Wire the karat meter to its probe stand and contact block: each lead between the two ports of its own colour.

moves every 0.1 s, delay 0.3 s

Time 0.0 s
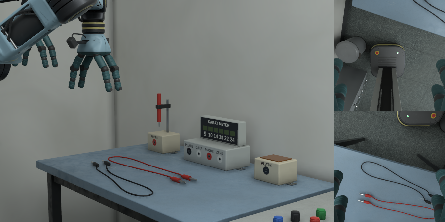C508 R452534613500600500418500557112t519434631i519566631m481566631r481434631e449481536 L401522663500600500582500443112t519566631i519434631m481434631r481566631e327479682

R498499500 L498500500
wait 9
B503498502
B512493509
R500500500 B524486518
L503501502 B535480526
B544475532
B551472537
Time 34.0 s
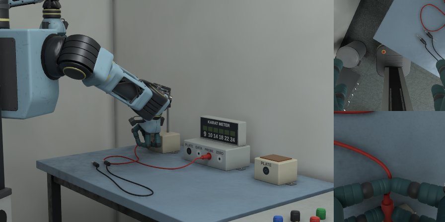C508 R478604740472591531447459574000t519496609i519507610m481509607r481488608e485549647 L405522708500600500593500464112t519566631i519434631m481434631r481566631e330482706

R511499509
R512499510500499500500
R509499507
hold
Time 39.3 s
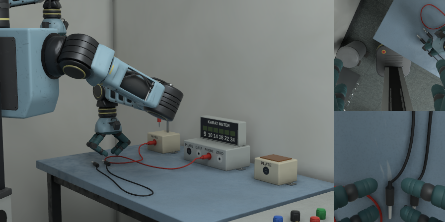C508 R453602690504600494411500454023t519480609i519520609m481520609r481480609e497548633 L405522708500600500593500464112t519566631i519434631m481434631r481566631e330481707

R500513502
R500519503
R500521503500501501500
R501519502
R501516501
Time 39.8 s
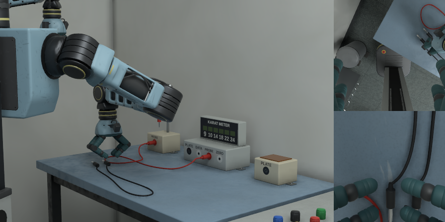C508 R453605691504600493411500455023t519480609i519520609m481520609r481480609e496549633 L405522708500600500593500464112t519566631i519434631m481434631r481566631e330481707

R501509500
hold
hold
hold
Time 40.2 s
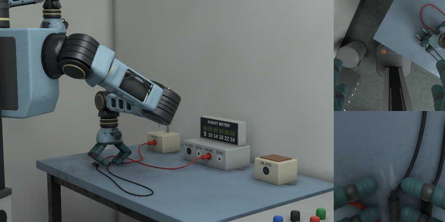C508 R454611691503600493411499455023t519480609i519520609m481520609r481480609e495551632 L405522708500600500593500464112t519566631i519434631m481434631r481566631e330481707

Rt500505500i500495501m500495501r500504501
hold
Rt500505500r500504501
Rt500505500i500495500m500495500r500505500
Rt500505500i500495500m500495500r500505500
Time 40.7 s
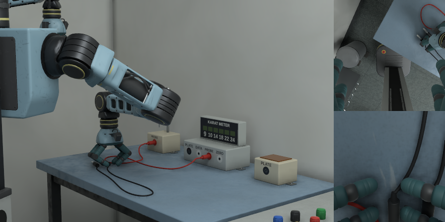C508 R454611691503600494410499455019t519483609i519518609m481518609r481482609e495551632 L405522708500600500593500464112t519566631i519434631m481434631r481566631e330481707

Rt500505500i500495500m500495500r500505500
Rt500505500i500495500m500501500r500499500
Rt500505500i500495500m500501500r500499500
Rt500505500i500495500
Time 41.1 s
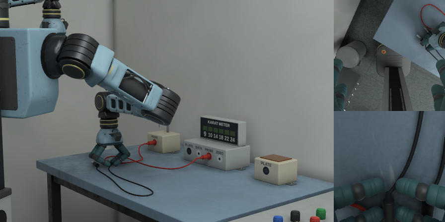C508 R454611692503600494410499455009t519488609i519514609m481513609r481486609e495551632 L405522708500600500593500464112t519566631i519434631m481434631r481566631e330481707

Rt500505500i500495500
Rt500505499i500495500
Rt500501499i500498499m500498499r500502499
Rt500503497i500495497m500494498r500505498
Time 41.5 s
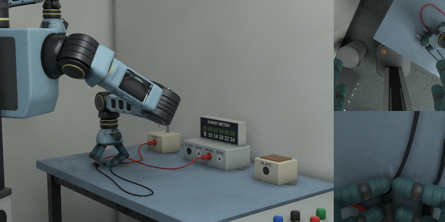C508 R454611691503600494410499455000t519494609i519509609m481513609r481486609e495551632 L405522708500600500593500464112t519566631i519434631m481434631r481566631e330481707

R501498499t500504496i500492495m500492496r500508496
R500494499t500505496i500491494m500491495r500509495
R500487499m500492495e504493503
R499481499
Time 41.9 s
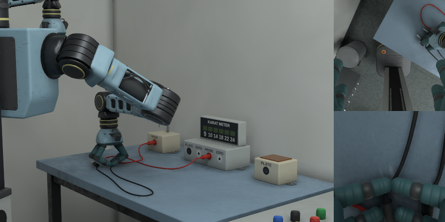C508 R453611691503600493410499455000t519496609i519509609m481512609r481486608e495551632 L405522708500600500593500464112t519566631i519434631m481434631r481566631e330481707

R500478499
R499480499
R500486499
hold
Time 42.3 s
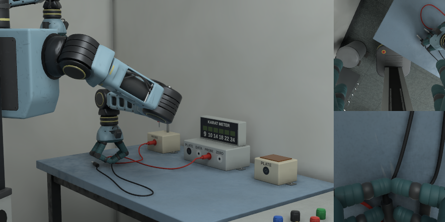C508 R454608691503600493410500455000t519497609i519508609m481511609r481487608e496549633 L406522708500600500593500464112t519566631i519434631m481434631r481566631e330482707

hold
hold
hold
R503495498500504499500
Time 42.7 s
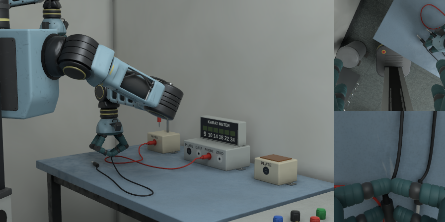C508 R454603691503600494410499455000t519497609i519508609m481511609r481487608e497548633 L405522708500600500593500464112t519566631i519434631m481434631r481566631e330482706

R508491497500509499500
R516487496500519500500
R523486496500527500500
R529488495500534500500
R533492495500538499500
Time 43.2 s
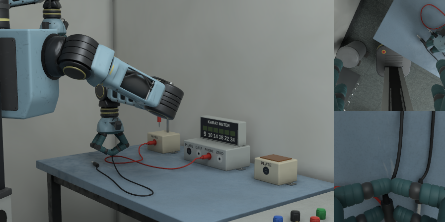C508 R455601691503600493408500461000t519497609i519508609m481511609r481487608e498547632 L405522708500600500593500464112t519566631i519434631m481434631r481566631e330482706

R536497495500541499500
R536499495500542499500
R537500496500542500500
R536499497500542500500
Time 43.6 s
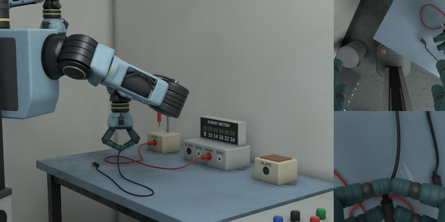C508 R464597690500600493400500494000t519497609i519508609m481511609r481487608e501545628 L405522708500600500593500464112t519566631i519434631m481434631r481566631e330482706

R537499499500542500500
R537499500499541499500
R540501504499539499500
R541502508499535499500
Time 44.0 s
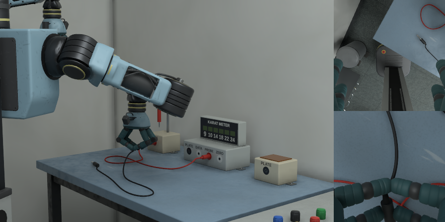C508 R476597689497600493409500542000t519497609i519508609m481511609r481487608e504544621 L406522708500600500593500464112t519566631i519434631m481434631r481566631e330482706

R540503513500526499500
R536503516500517499500t500504497i500494496m500494496r500506496
R528503516t500500499i500499499m500498499r500502499
R519502513
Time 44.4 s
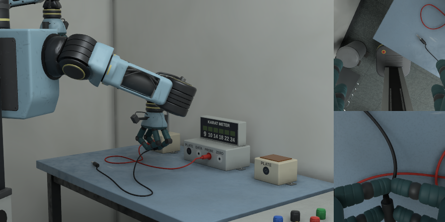C508 R490598690495600494438501579000t519497609i519507608m481511609r481487608e505543618 L406522708500600500593500464112t519566631i519434631m481434631r481566631e330482706

R510502508t500500499i500499499
hold
hold
hold
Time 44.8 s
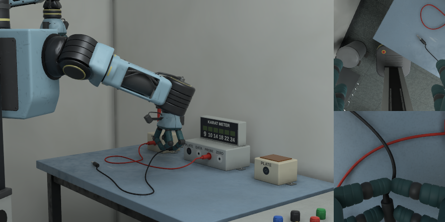C508 R501599696494600494451502587000t519496609i519508609m481512609r481486609e504543622 L406522708500600500593500464112t519566631i519434631m481434631r481566631e330482706

hold
R501503501500500501500
R503507502500499502500
R505509503499499502500
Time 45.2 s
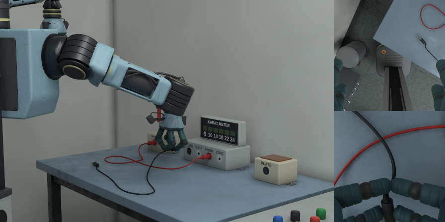C508 R502599697495600495451502587000t519495609i519508609m481512609r481486609e504543623 L406522708500600500593500464112t519566631i519434631m481434631r481566631e330482706

R506508504499499502500
R507504505
R507502506
R508500506
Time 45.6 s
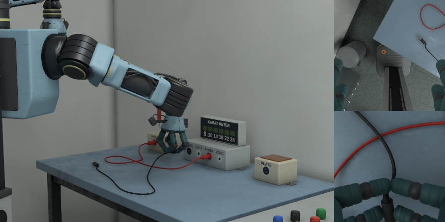C508 R504602697492600494450502587000t519495609i519508609m481512609r481486609e503544624 L406522708500600500593500464112t519566631i519434631m481434631r481566631e330482706

R507499505
R505498504
hold
R500499500
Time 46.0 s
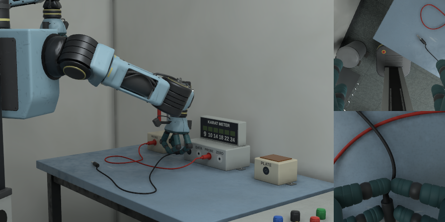C508 R507603700491599493450501587000t519495609i519508609m481512609r481486609e502544628 L406522708500600500593500464112t519566631i519434631m481434631r481566631e330482706

Rt500503498i500496497m500495497r500506497
Rt500505497i500493495m500492495r500509495
Rt500505497i500493495
R499499499501499499500t500505496i500492494m500491493r500509494
R500500500502497498500t500501499i500497498m500496497r500504498
R501500500503495497500t500499500i500500499m500498499r500502499
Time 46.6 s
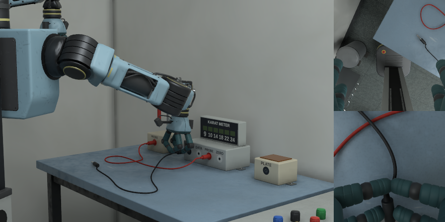C508 R508603700492599494450501587000t519496608i519508608m481511609r481487609e502544628 L406522708500600500593500464112t519566631i519434631m481434631r481566631e330482706

R502500501503494496500
R502500501503493496500i500500499
R503501501503493496500
R503501501503493497500
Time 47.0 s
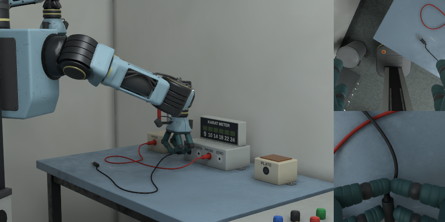C508 R508603701495600496446501584000t519495609i519508608m481512609r481487609e502544627 L406522708500600500593500464112t519566631i519434631m481434631r481566631e330482706

R504501502503494497500
R506501503503496498500
R507500505r500502499
R509500507t500502499i500497499m500497498r500504498
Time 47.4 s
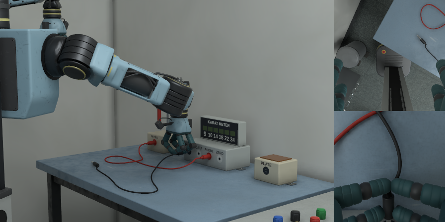C508 R510603701499600499439500580000t519495609i519509608m481511609r481487609e503543626 L405522708500600500593500464112t519566631i519434631m481434631r481566631e330482706

R511500509
R509501508t500503499i500496499
hold
Rt500502499i500497499
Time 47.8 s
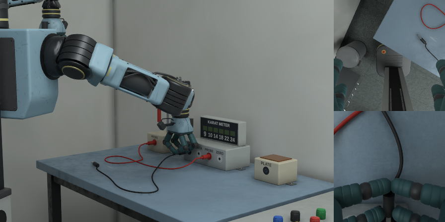C508 R511603702500600501438499578000t519495608i519508608m481511608r481488609e503543626 L405522708500600500593500464112t519566631i519434631m481434631r481566631e330482706

Rt500503498i500496498
hold
hold
R507501506
hold
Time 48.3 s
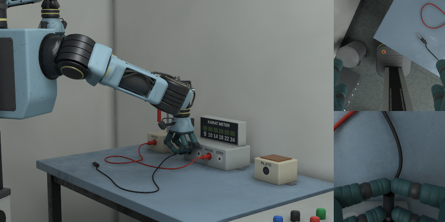C508 R512603703500600501438499578000t519495609i519508608m481510608r481488608e502543628 L405522708500600500593500464112t519566631i519434631m481434631r481566631e330482707

R508502507
R505502505
hold
hold
hold
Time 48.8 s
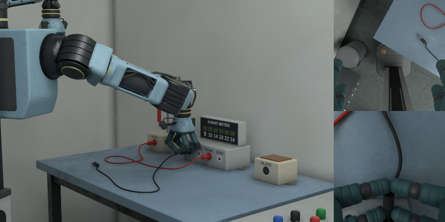C508 R513603703500600501438499578000t519495608i519508608m481510608r481488608e502543628 L405522708500600500593500464112t519566631i519434631m481434631r481566631e331482707

R501502502t500502499i500497498m500499499r500501499
R499502500t500495501i500503500m500503501r500498500
Rt500488501i500509501m500508502r500494501
R499502500499500500500t500486501i500511501m500509502r500493501
R499501499t500487501m500507501r500494501
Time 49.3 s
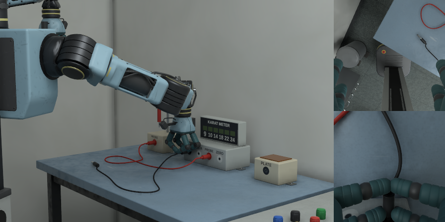C508 R513603704500600501438499578000t519495608i519508608m481510607r481488608e502543628 L405522708500600500593500464112t519566631i519434631m481434631r481566631e331482707

R497499498t500495500r500495501
R495498495
R492498493499500502500
R489498491498500503500r500501500e502497496
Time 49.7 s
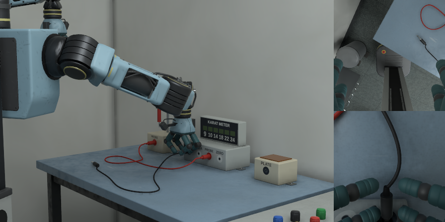C508 R513604704501600500438500578022t519480609i519518609m481518609r481481609e502543628 L406522709500600500593500464112t519566631i519434631m481434631r481566631e330482707

R488499489498500503500
R488498490498500502500
R489499491498500502500
hold
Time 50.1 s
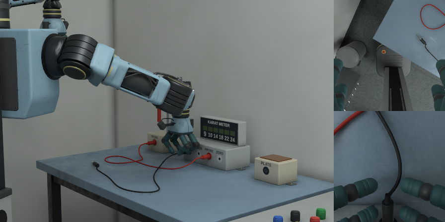C508 R510603701498600499438500578022t519481609i519519609m481519609r481480609e503543626 L406522708500600500593500464112t519566631i519434631m481434631r481566631e330481707

hold
hold
R499499499
hold
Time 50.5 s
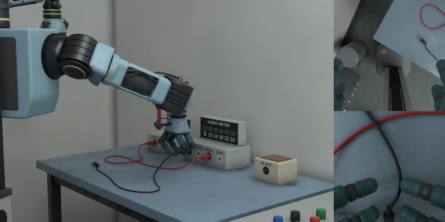C508 R507603699497600497438500579022t519481609i519519609m481519609r481481609e504543624 L406522708500600500593500464112t519566631i519434631m481434631r481566631e330481707

hold
Rt500505500i500495500m500495500r500505500
hold
Rt500505500i500495500m500495500r500505500
Rt500505500i500495500m500495500r500505500
Rt500505500i500495500m500495500r500505500
Rt500505500i500495500m500495500r500505500
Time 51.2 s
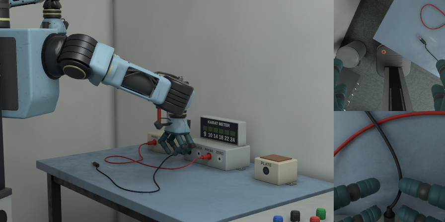C508 R508603699496600497438500578014t519485609i519515609m481515609r481485609e504543624 L406522708500600500593500464112t519566631i519434631m481434631r481566631e330481707

Rt500505500i500495500m500495500r500505500
Rt500505500i500495500m500500499r500499500
Rt500503500i500497500m500499500r500501500
Rt500504496i500493494m500491494r500509494
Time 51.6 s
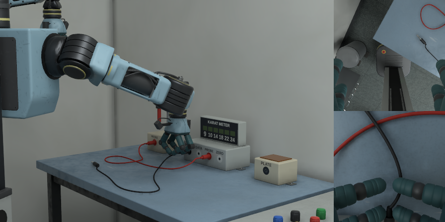C508 R507603699496600497438500578004t519490609i519510609m481511609r481489609e504543624 L406522708500600500593500464112t519566631i519434631m481434631r481566631e330481707

Rt500509490i500485485m500482485r500518485
Rt500515484i500478474m500476474r500524474
R501499500i500479476m500478476r500522476
R503499502m500478475r500522475
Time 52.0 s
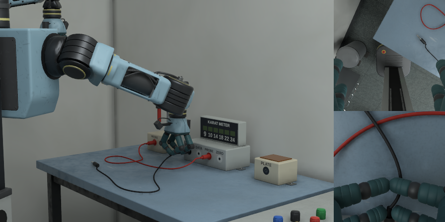C508 R507603699496600497438500578000t519494608i519506608m481508609r481491609e504543624 L406522708500600500593500464112t519566631i519434631m481434631r481566631e330481707

R505499504
R507499506i500479477m500478474r500523474
R507500506t500514487i500479476
Rr500523473
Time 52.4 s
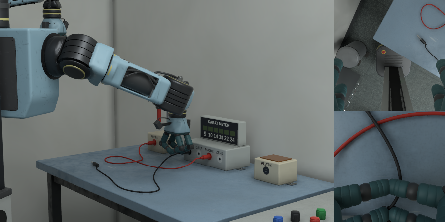C508 R507603699496600497438500578000t519496606i519504607m481506608r481493608e503543625 L405522708500600500593500464112t519566631i519434631m481434631r481566631e330481707

R505500504m500478473
hold
hold
hold
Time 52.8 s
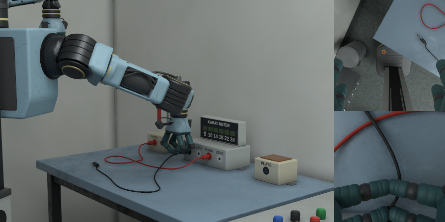C508 R508603700496600497438500578000t519496606i519504607m481506608r481493608e503543626 L405522708500600500593500464112t519566631i519434631m481434631r481566631e330482707

R502500501t500512489i500481479m500480476r500521476
R499500499t500503496i500492491m500490489r500511489
Rt500491502i500507501m500505499r500495499
Rt500487503i500514502m500512501r500489501
R499499499i500513503m500513502r500487502
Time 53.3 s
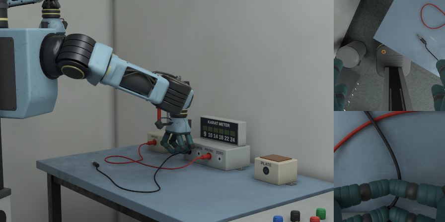C508 R508603700497600497438500579000t519495606i519504607m481506608r481493608e503543626 L405522708500600500593500464112t519566631i519434631m481434631r481566631e330482707

R499499499m500512502r500488502
R502499501m500505501r500495501
R505499504m500501500r500500501
R508499506m500498500r500502500
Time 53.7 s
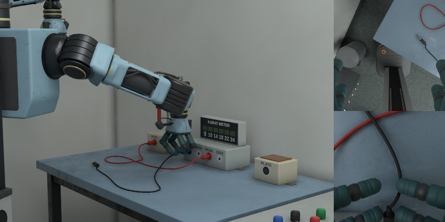C508 R508603700496600497438500579018t519483609i519517609m481518609r481482609e503543625 L406522709500600500593500464112t519566631i519434631m481434631r481566631e330481707

R508500506
R506500504
hold
hold
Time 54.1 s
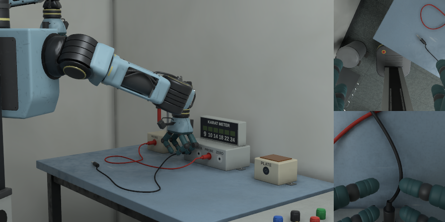C508 R510603701496600497438500578020t519482609i519518609m481519609r481481609e503543627 L406522708500600500593500464112t519566631i519434631m481434631r481566631e330481707

hold
Rt500505500i500495500m500495500r500505500
hold
Rt500505500i500495500m500495500r500505500
Rt500505500i500495500m500495500r500505500
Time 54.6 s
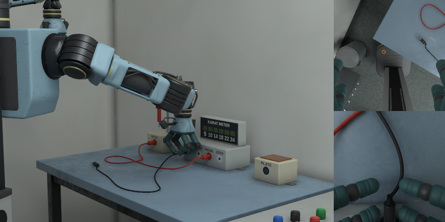C508 R512604702496600497438500578018t519483609i519517609m481517609r481482609e502543628 L406522708500600500593500464112t519566631i519434631m481434631r481566631e330481707

Rt500505500i500495500m500501500r500505500
Rt500505500i500495500m500501500r500500499
Rt500505500i500495500r500499499
Rt500505500i500495500r500499499
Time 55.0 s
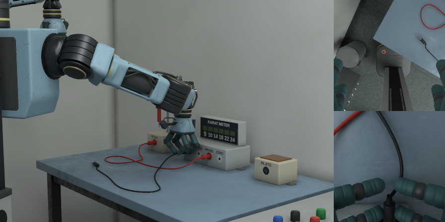C508 R512604702496600497438500578005t519490609i519511609m481513610r481487610e502542628 L406522708500600500593500464112t519566631i519434631m481434631r481566631e330481707

Rt500505500i500495500
R498499499t500500499i500498499m500497499r500503499
R497499498t500500498i500498497m500497498r500503498
Rt500502497i500495496m500494497r500506497
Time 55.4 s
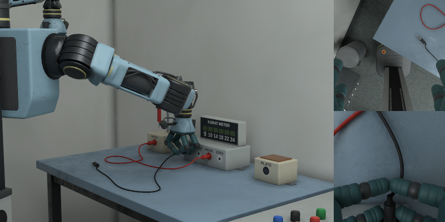C508 R512604702496600497438500579000t519494610i519507610m481514609r481486609e502543628 L406522708500600500593500464112t519566631i519434631m481434631r481566631e330481707

R497499498t500504498r500506497
hold
hold
Rt500501499i500498498m500497499r500503499
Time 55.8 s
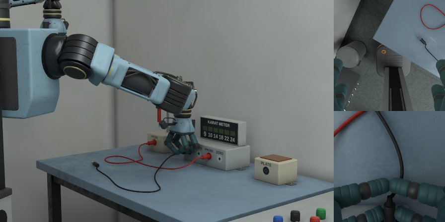C508 R511604702496600497438500579000t519495609i519506609m481513609r481488609e502543628 L406522708500600500593500464112t519566631i519434631m481434631r481566631e330481707

hold
Rt500499499i500500498m500498499r500502499
Rt500493500i500505499m500501499r500499499
R498499499t500487500i500511500m500505500r500494500
Rt500487500i500513500m500506500r500493500
R499499499500500500500m500506500r500494500
Ri500505500m500503500
Rt500499500r500499500
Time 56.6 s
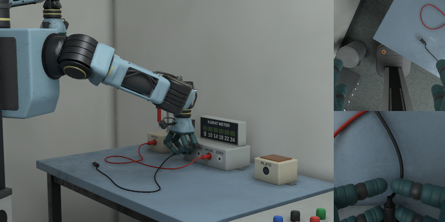C508 R511604702496600497438500579012t519485609i519513609m481515609r481485609e502543628 L406522708500600500593500464112t519566631i519434631m481434631r481566631e330481707

Rt500501500i500499500
Ri500499500
hold
R497495499
R495489497
R489481492
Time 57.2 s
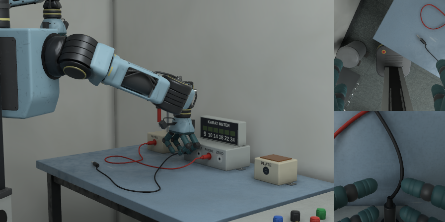C508 R511604702496600497438500579023t519481609i519519609m481519609r481480609e502543628 L406522708500600500593500464112t519566631i519434631m481434631r481566631e330481707

R481475485
R470473477500498501500
R459475472499493501500
R450482472499485501500
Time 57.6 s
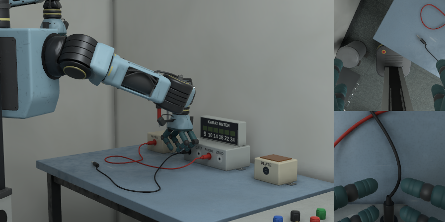C508 R508599700496600497438500579022t519481609i519519609m481519609r481480609e504541625 L406522708500600500593500464112t519566631i519434631m481434631r481566631e330481707

R445490477498474501500
R445498483498465501500
R446502489498460501500
R448504492499459501500
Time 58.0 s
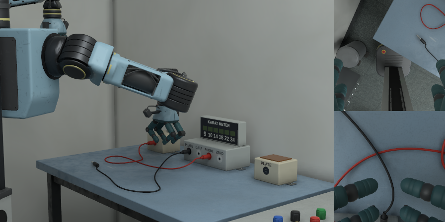C508 R496592692497600497430500572022t519481609i519519609m481519609r481480609e506540619 L406522708500600500593500464112t519566631i519434631m481434631r481566631e330481707

R449504494499458501500
R450504494499458501500
R451504495499459501500
R451504496500459500500e489506523
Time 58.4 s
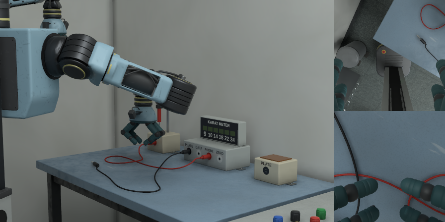C508 R478593688498600494406500534022t519481609i519519609m481519609r481480609e505542619 L406522708500600500593500464112t519566631i519434631m481434631r481566631e330481707

R450505497500459500500
R451508498500464500500
R455514498499473501500
R463517498500483501500
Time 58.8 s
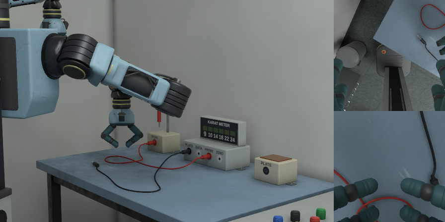C508 R460595687502600493402500479022t519481609i519519609m481519609r481480609e501545627 L406522708500600500593500464112t519566631i519434631m481434631r481566631e330481707

R473517498
R484512498500497500500
hold
R497502499
